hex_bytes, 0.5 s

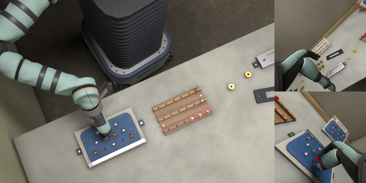R -109 1215 180, 0 100 0, 40 0 -92, 3, tips 13 28 104, 13 49 105, 6 38 53. L 423 970 523, 0 100 0, -54 0 84, 81, tips 13 10 103, 18 -89 104, 3 -90 105. Base. Camera 1265, 0 97 25, 100 0 0

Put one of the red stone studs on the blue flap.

7F37FD84D800800800FFF800800800800800800800800800800800800800800800000800800800800800800800800800800800800
